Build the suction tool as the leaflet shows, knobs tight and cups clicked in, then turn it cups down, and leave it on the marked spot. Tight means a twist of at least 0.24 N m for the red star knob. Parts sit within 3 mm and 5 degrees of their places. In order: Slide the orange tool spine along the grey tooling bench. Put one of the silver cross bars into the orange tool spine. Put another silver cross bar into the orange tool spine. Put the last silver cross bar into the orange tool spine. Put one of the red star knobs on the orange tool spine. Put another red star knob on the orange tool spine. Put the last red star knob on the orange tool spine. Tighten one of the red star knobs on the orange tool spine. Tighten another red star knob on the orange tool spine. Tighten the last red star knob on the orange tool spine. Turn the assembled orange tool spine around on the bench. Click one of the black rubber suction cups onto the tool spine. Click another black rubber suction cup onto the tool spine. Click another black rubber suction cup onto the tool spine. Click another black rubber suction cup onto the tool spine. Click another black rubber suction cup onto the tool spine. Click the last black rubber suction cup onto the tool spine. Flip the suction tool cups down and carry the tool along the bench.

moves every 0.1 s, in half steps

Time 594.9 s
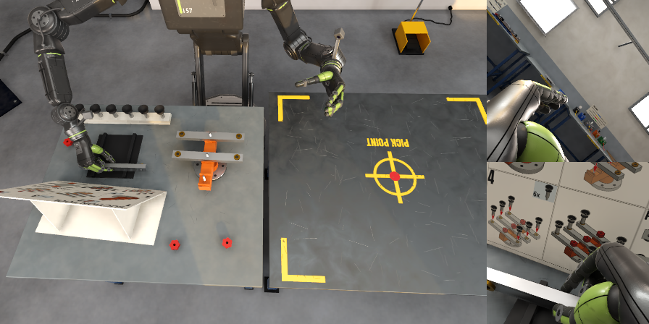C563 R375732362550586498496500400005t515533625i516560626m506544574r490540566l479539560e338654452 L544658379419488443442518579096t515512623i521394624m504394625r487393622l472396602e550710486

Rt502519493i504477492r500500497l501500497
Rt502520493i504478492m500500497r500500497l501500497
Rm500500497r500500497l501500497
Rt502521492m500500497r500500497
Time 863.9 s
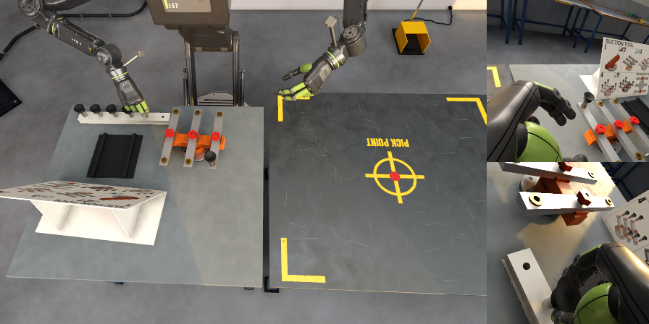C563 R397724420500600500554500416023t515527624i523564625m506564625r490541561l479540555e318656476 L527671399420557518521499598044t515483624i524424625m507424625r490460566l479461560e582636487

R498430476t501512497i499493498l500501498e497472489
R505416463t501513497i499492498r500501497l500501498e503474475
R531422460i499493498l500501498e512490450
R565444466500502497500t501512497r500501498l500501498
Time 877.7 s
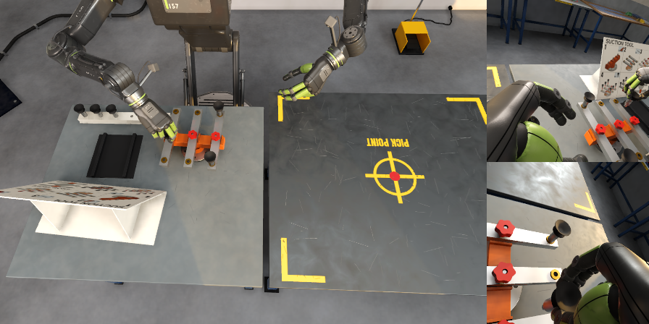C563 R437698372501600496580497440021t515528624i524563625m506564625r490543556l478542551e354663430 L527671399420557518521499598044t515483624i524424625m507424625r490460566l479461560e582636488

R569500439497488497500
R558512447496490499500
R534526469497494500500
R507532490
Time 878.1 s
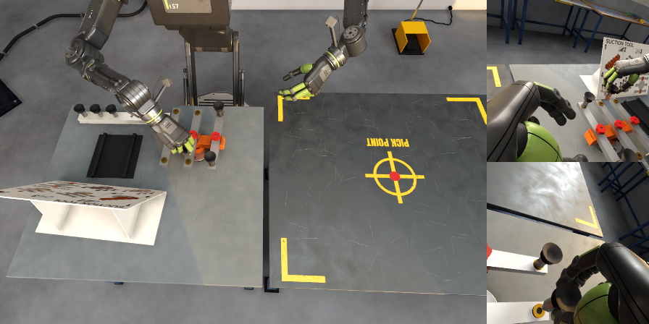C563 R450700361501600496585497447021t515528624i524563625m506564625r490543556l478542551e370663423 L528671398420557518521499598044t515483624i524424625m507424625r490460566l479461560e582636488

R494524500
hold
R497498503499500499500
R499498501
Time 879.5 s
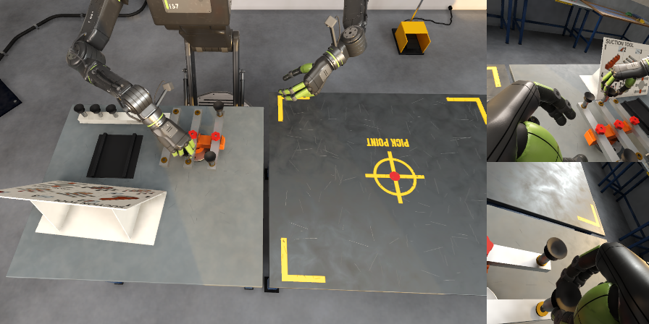C563 R449704361502600495584496447021t515528624i524563625m506564625r490543556l478542551e369665424 L527671399420557518521499598044t515483624i524424625m507424625r490460566l479461560e582636488

R494504500
R497506497501500499500
R499506496
R500506497
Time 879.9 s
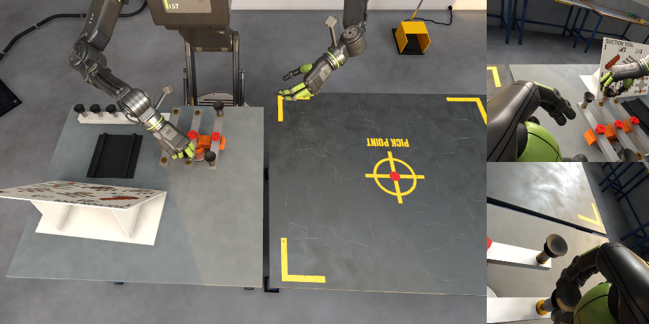C563 R449706360503600496584496447021t515528624i524563625m506564625r490543556l478542551e370665424 L527671399420557518521499598044t515483624i524424625m507424625r490460566l479461560e582636488

R500506500e501496499
R497506503
R497506503
R497508503
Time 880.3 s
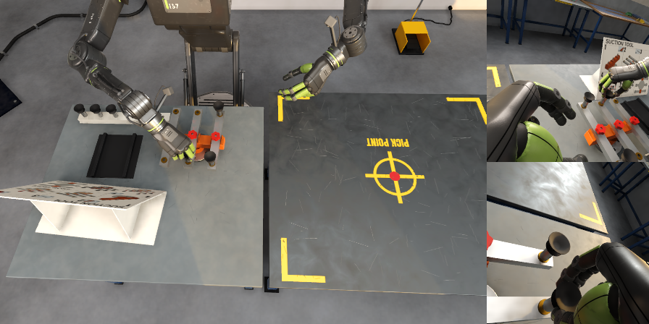C563 R449708360503600496584496447021t515528624i524563625m506564625r490543556l478542551e370665424 L527671399420557518521499598044t515483624i524424625m507424625r490460566l479461560e582636488

R499508501
R499508501
R500508503
R497508503
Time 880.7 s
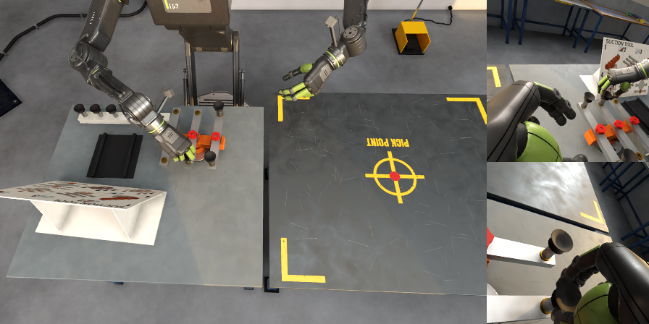C563 R449710360503600496584495447021t515528624i524563625m506564625r490543556l478542551e370666424 L527671399420557518521499598044t515483624i524424625m507424625r490460566l479461560e582636488

R497506503
hold
hold
R499498501500500500500
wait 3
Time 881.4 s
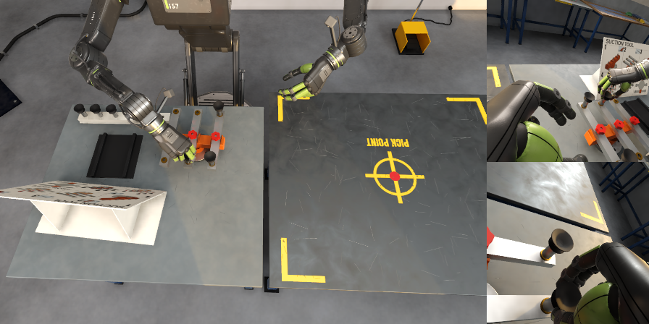C563 R449710360503600496584495447021t515527624i524563625m506563625r490543556l478542551e370667425 L527671399420557518521499598044t515483624i524424625m507424625r490460566l479461560e582636487

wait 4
Rt501518495i498490497
Rt501509498i499495499m500496499
Rt500499500i500501500m500501500
Rt500498500i500502500m500502500
Rt500496500i500504500m500504500
Rt500489500i500514500m500512500r500498502l500499502
Rt500482499i501520499m500518500r500499503l500499503
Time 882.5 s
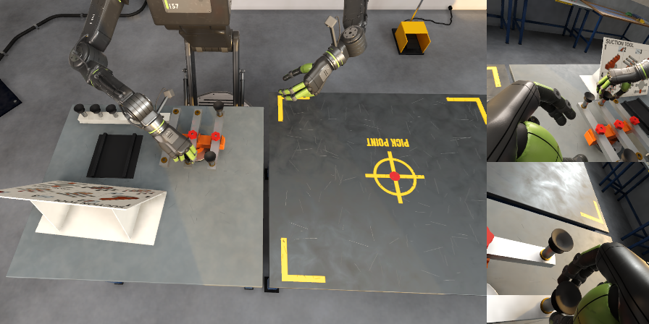C563 R449710360503600496584495447039t515519624i525573626m506572625r490542557l478541552e370667425 L527671399420557518521499598044t515483624i524424625m507424625r490460566l479461560e582636488

Rt500488500i499515499m500514500r500498507l501498506
Rt500495500i499506500m500507500r500500504l500500504
Rr500499502l500500502
Rr500500502l500500502
Rt500501500i500499500
Rr500500502
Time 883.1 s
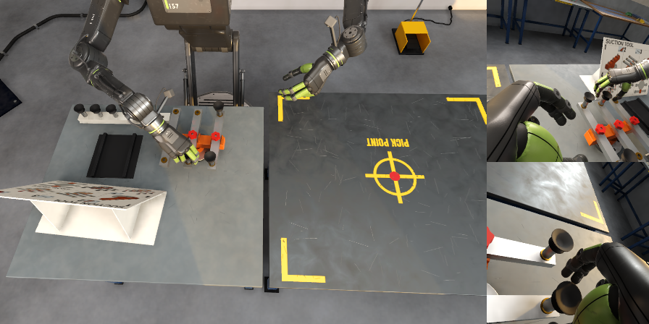C563 R449710360503600496584495447057t515511624i524583625m506583625r490541563l478540557e370667425 L527671399420557518521499598044t515483624i524424625m507424625r490460566l479461560e582636488

R497484503r500500502l500500501
R499466504l501500501
R489446517500504506500
R472434537500508511500m500499500r500499501l501499501
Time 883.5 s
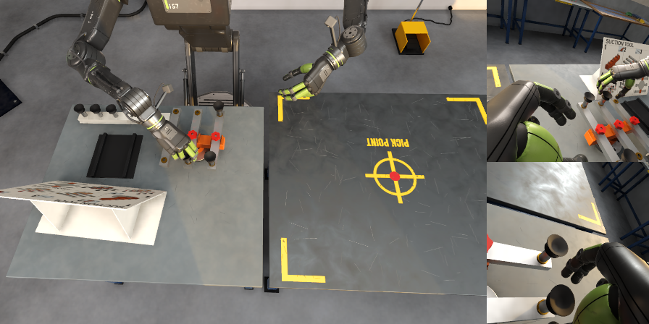C563 R448704362501600496584497446057t515511624i524582625m506583625r490541565l479540559e368664424 L527671398420557518521499598044t515483624i524424625m507424625r490460566l479461560e582636488

R454434558499512518500
R441444574500514523500t500501500i500499500r500499501
R435454579502516524500
R434460581502518524500
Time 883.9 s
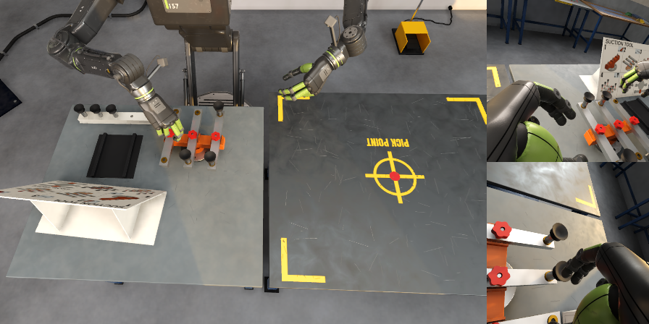C563 R436691376486599496578509438055t515512624i524582625m506582625r490540566l479539559e357657427 L527671399420557518521499598044t515483624i524424625m507424625r490460566l479461560e582636488

R427470580500516520500
R420484578500516514500e435478537
R414500573501516507500
R408514567503514503500
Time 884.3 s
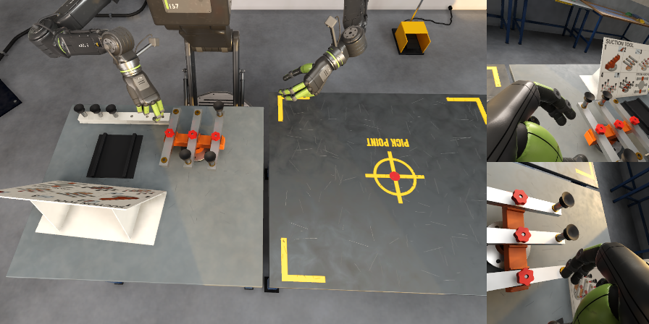C563 R419688392475597498568516428055t515512624i524581625m506582625r490540566l479539559e343652435 L527671399420557518521499598044t515483624i524424625m507424625r490460566l479461560e582636488

R406526564501512499500
R406534558501510493500
R407542554500510489500
R405548550500510486500
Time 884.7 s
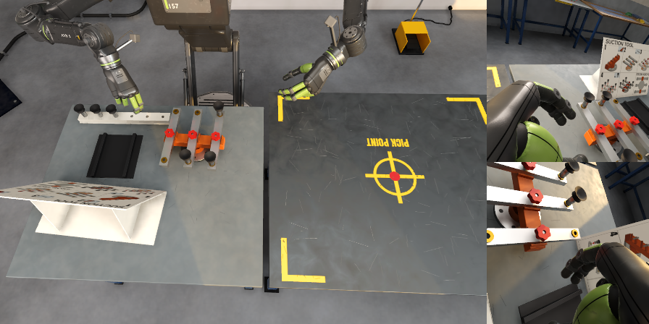C563 R399695405480598500562513423055t515512624i524581625m506582625r490540566l479539559e325653457 L527671399420557518521499598044t515483624i524424625m507424625r490460566l479461560e582636487

R405552547500510486500
R407552546500508486500
R408552547499508484500
R408554547500508483500
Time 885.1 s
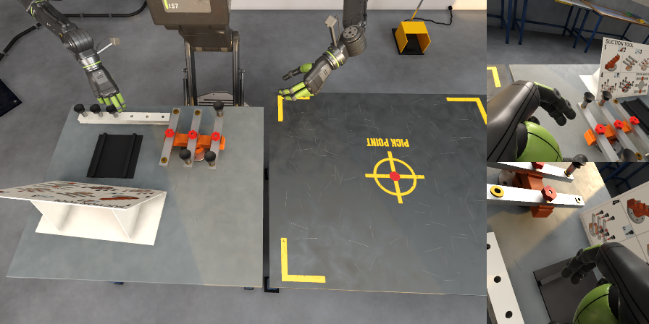C563 R379707415491600500558506419055t515512624i524581625m506582625r490540566l479539559e315644486 L527671399420557518521499598044t515483624i524424625m507424625r490460566l479461560e582636487

R418546540500508486500
R432536531497508489500
R458524520499504493500
R482510507
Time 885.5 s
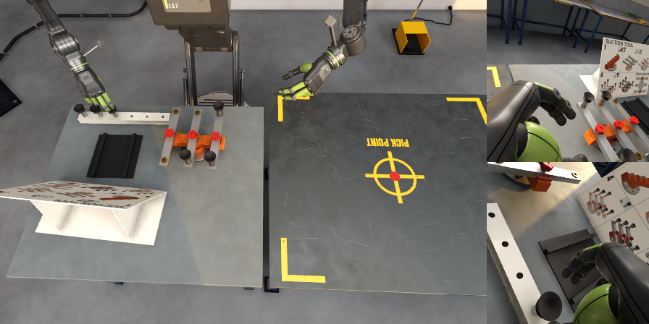C563 R365715422500600500554500416055t515512624i524581625m506582625r490540566l479539559e314635500 L527670399420557518521499598044t515483624i524424625m507424625r490460566l479461560e582636487

hold
hold
hold
hold
hold
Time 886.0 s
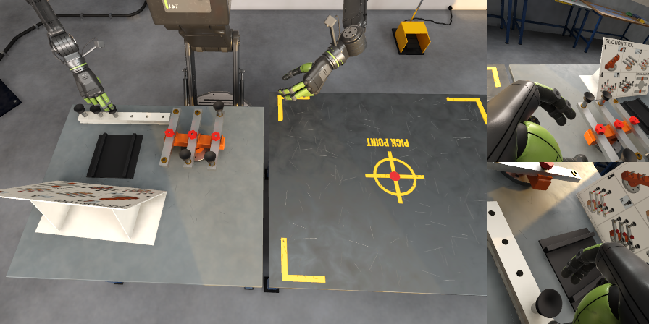C563 R365715422500600500554500416055t515512624i524581625m506582625r490540566l479539559e314634500 L527671399420557518521499598044t515483624i524424625m507424625r490460566l479461560e582636487

R503500500
hold
R503500500
hold
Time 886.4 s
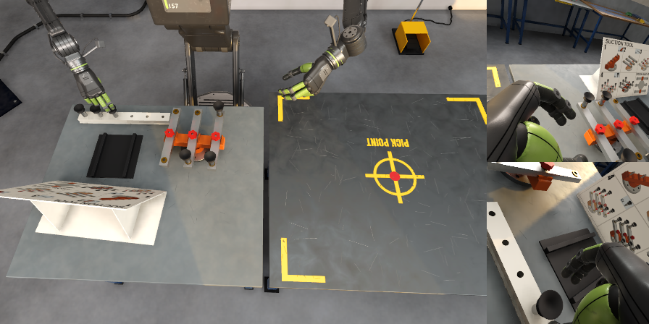C563 R365716422500600500554500416055t515512624i524581625m506582625r490540566l479539559e314635499 L527671399420557518521499598044t515483624i524424625m507424625r490460566l479461560e582636487

hold
R499526501
R497554503
R496554501
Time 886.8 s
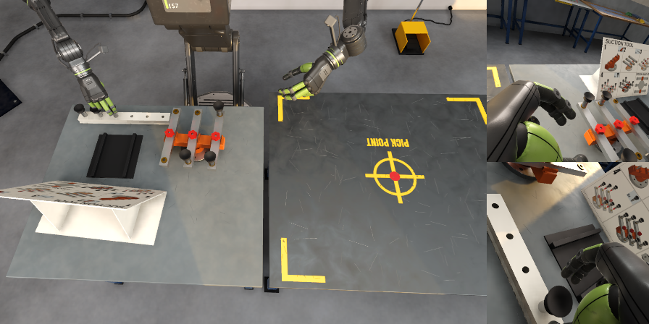C563 R365723422500600500554500416055t515512624i524581625m506582625r490540566l479539559e314637497 L527671399420557518521499598044t515483624i524424625m507424625r490460566l479461560e582636487

R497538500
R499520501
hold
R500500500
hold
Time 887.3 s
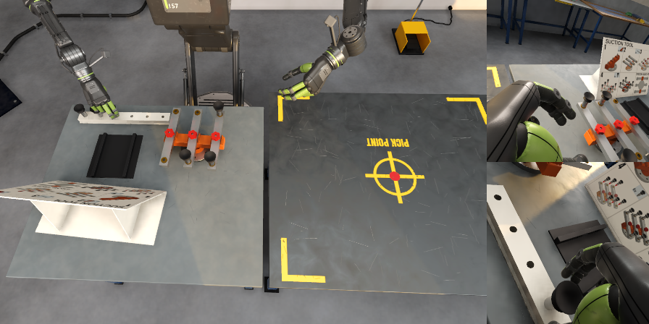C563 R365727422500600500554500416055t515512624i524581625m506582625r490540566l479539559e314639495 L527671399420557518521499598044t515483624i524424625m507424625r490460566l479461560e582636487

Rt500505500i500495500m500495500
hold
Rt500505500i500495500m500495500
Rt500504500i500495500m500495500
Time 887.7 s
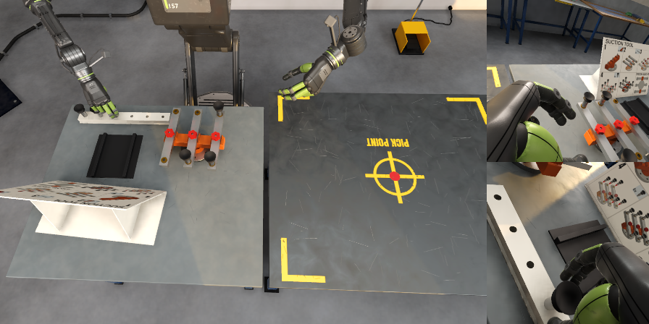C563 R365727422500600500554500416045t515517624i524576625m506576625r490540566l479539559e314640495 L527671399420557518521499598044t515483624i524424625m507424625r490460566l479461560e582636487

Rt500504500i500495500m500496500
Rt500504500i500495500m500496500
Rt500504500i500495500m500496500
Rt500504500i500495500m500496500
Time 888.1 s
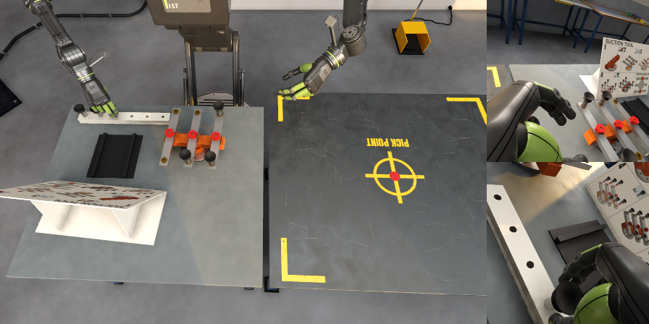C563 R365727422500600500554500416034t515521624i524570625m506571625r490540566l479539559e314640495 L527671399420557518521499598044t515483624i524424625m507424625r490460566l479461560e582636487

Rt500504500i500495500m500496500
Rt500504500i500495500m500496500
Rt500504500i500495500m500496500
Rt500504500i500499500m500496500
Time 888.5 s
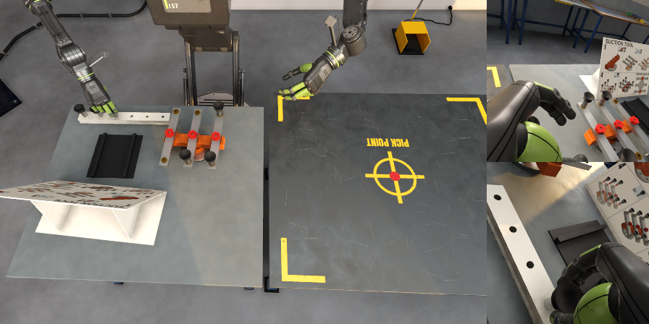C563 R365727422500600500554500416026t515525624i524565626m506566625r490540566l479539559e314640495 L527671399420557518521499598044t515483624i524424625m507424625r490460566l479461560e582636487

Rt500499500m500496500
Rt500503499i499496499m500499500
Rt500511497i499492498m500496498r500500498l500501498
Rt501516496i499491498m500495498r500500497l501500497
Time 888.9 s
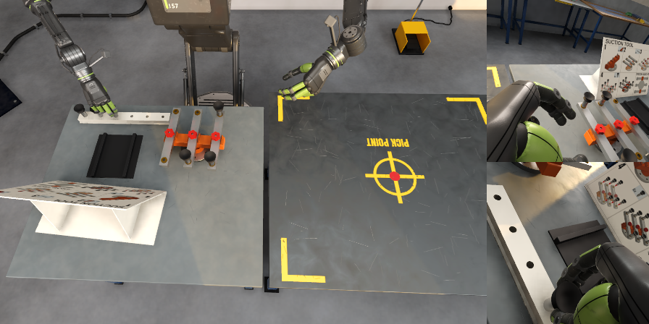C563 R365727422500600500554500416023t515527624i524564625m506565625r490540565l479539558e314639495 L527671399420557518521499598044t515483624i524424625m507424625r490460566l479461560e582636487

R499498501m500495498
R499494501t501513497m500494498r500500497l501500497
R499486501r500500497
R500464500t501512497l500500498
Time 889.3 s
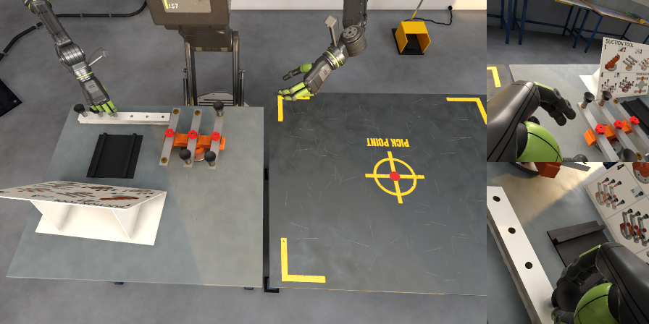C563 R365725422500600500554500416022t515528624i524564626m506565625r490540561l479539555e314639496 L527671399420557518521499598044t515483624i524424625m507424625r490460566l479461560e582636487

R501440501r500500497l500500498
R506416503t502513497i498491497l500500498
R517404500501498499500r500501497l500501498
R548422497500494497500t502514496m499493497
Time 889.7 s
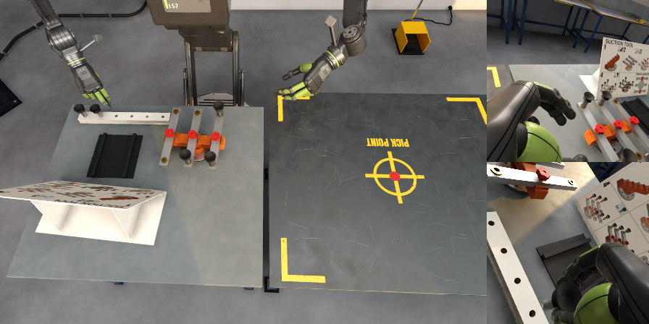C563 R368707422500600500555500416022t515528624i524564625m506565625r490540558l479540553e314633501 L527670399420557518521499598044t515483624i524424625m507424625r490460566l479461560e582636487

R579448491499488499500t502516496i499490497l500501499
R593472480499486499500t502517495m500492497r500501499l500501499
R597488470499486499500
R600496470499484499500i498490497r499501499l500501499e517568398
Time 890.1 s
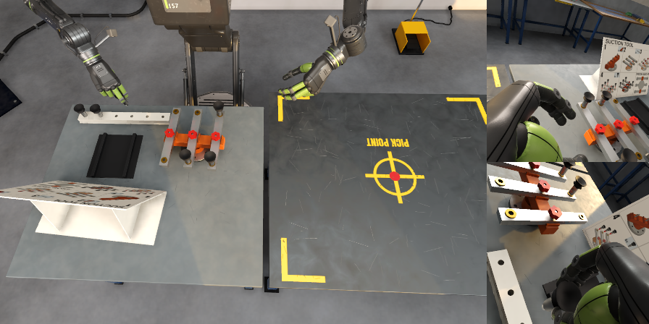C563 R388702417501600499563499423021t515528624i525563625m507564625r490541557l478541552e314643489 L527671399420557518521499598044t515483624i524424625m507424625r490460566l479461560e582636487

R602496474497484500500r499501499e525560395
R603492481497486500500
R605492491499488499500
R603488498499486499500
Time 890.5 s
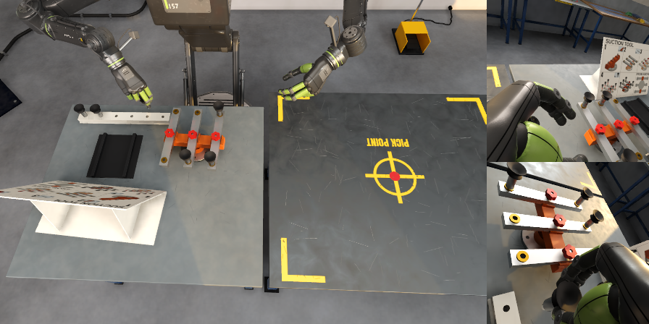C563 R408701414501600498571498429021t515528624i524563625m507564625r490542556l478542551e321656466 L527671399420557518521499598044t515483624i524424625m507424625r490460566l479461560e582636487

R603488504497486500500
R603488509497486500500
R602488511499486499500
R600488504499484499500e583520419
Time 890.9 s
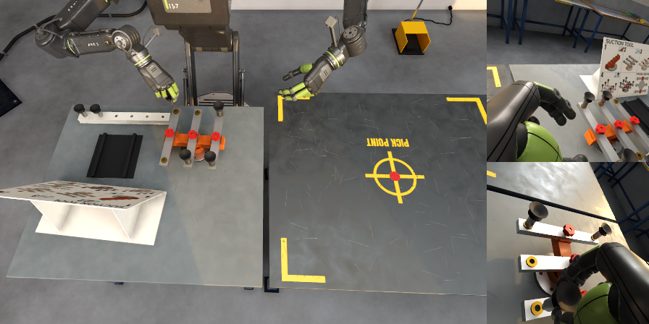C563 R434698415502600497579497438021t515528624i524563625m507564625r490542556l478542551e337665446 L527671399420557518521499598044t515483624i524424625m507424625r490460566l479461560e582636487

R600490495497484500500e587512423
R593502494497486500500e583514439
R581514495499490499500
R547526498499494499500
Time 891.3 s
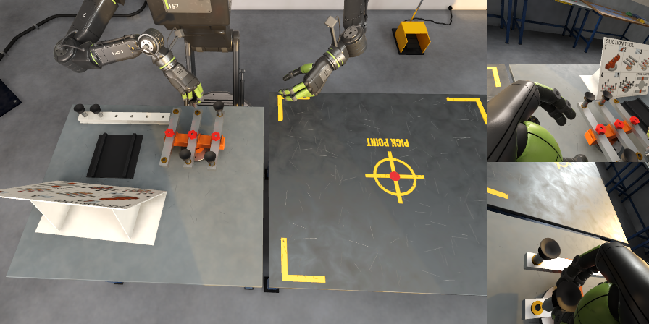C563 R453700414502600496584496446021t515528623i524563625m507564625r490542556l478542551e355668432 L528671398420557518521499598044t515483624i524424625m507424625r490460566l479461560e582636487

R513532501
R497520503t503517495m499491496r500501499
R494506503
hold
